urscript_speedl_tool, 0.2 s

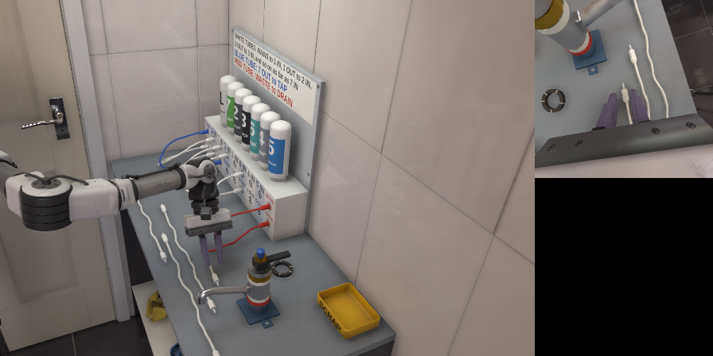R -98 789 884, 17 89 -43, -93 0 -38, 23. Base. Camera 856, 2 52 85, 100 -5 0

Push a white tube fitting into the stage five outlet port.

speedl(in_tool([-0.008, 0.001, 0.020, 0.00, 0.00, 0.00]), a=5)
rq_move(203)
set_base([0.000, 0.000, 0.00])
